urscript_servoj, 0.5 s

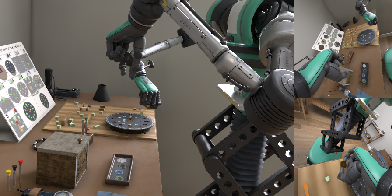R joints 54 68 -75 107 107 -79 -105, 310 -235 830, 1 2 -100, -72 69 0, 10, tips 17 29 107, 18 63 108, 7 43 67, -10 40 60, -21 39 54. L joints 26 57 -1 125 86 -90 -15, 400 231 1063, 0 0 -100, -57 82 0, 13, tips 15 -27 125, 15 -67 126, 7 -44 74, -10 -40 66, -22 -39 60. Torso joints 292. Base. Camera 386 1011 1206, -5 -97 -26, -99 3 10
servoj([0.9489, 1.1845, -1.3146, 1.8739, 1.8641, -1.3766, -1.8362]) # right
rq_move(230) # right
set_thumb([0.017, 0.029, 0.107]) # right
set_index([0.018, 0.063, 0.108]) # right
set_middle([0.007, 0.043, 0.067]) # right
set_ring([-0.010, 0.040, 0.060]) # right
set_little([-0.021, 0.039, 0.054]) # right
servoj([0.4514, 0.9941, -0.0196, 2.1787, 1.4968, -1.5654, -0.2636]) # left
rq_move(220) # left
set_thumb([0.015, -0.027, 0.125]) # left
set_index([0.015, -0.067, 0.126]) # left
set_middle([0.007, -0.044, 0.074]) # left
set_ring([-0.010, -0.040, 0.066]) # left
set_little([-0.022, -0.039, 0.060]) # left
set_torso([0.292])
set_base([0.000, 0.000, 0.0000])

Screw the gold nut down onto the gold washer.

servoj([1.3400, 0.5347, -1.6284, 1.5703, 1.7139, -1.8524, -2.4423]) # right
rq_move(255) # right
set_thumb([0.018, 0.038, 0.103]) # right
set_index([0.020, 0.054, 0.103]) # right
set_middle([0.007, 0.044, 0.063]) # right
set_ring([-0.011, 0.042, 0.056]) # right
set_little([-0.021, 0.040, 0.052]) # right
servoj([0.4501, 0.9945, -0.0174, 2.1803, 1.4977, -1.5656, -0.2629]) # left
rq_move(221) # left
set_thumb([0.016, -0.026, 0.124]) # left
set_ring([-0.010, -0.039, 0.066]) # left
set_little([-0.021, -0.039, 0.059]) # left
set_base([0.000, 0.000, 0.0001])
